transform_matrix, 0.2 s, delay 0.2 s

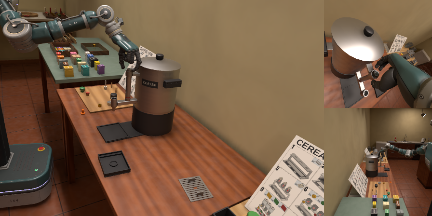R 623 -468 323, 2 -4 -100, 84 -55 3, 39, tips 15 20 124, 24 74 125, 6 74 125, -10 41 65, -21 40 59. Base. Camera 448 -1479 656, 29 85 -45, 96 -27 12
matrix: 0.550 0.835 0.016 0.623 0.835 -0.549 -0.037 -0.468 -0.022 0.033 -0.999 0.323; gripper: 0.039; thumb: 0.015 0.020 0.124; index: 0.024 0.074 0.125; middle: 0.006 0.074 0.125; ring: -0.010 0.041 0.065; little: -0.021 0.040 0.059
base: 0.000 0.000 0.000

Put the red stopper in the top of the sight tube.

matrix: 0.550 0.835 0.015 0.621 0.835 -0.549 -0.037 -0.464 -0.022 0.033 -0.999 0.344; index: 0.023 0.073 0.125; ring: -0.010 0.040 0.066; little: -0.021 0.039 0.060
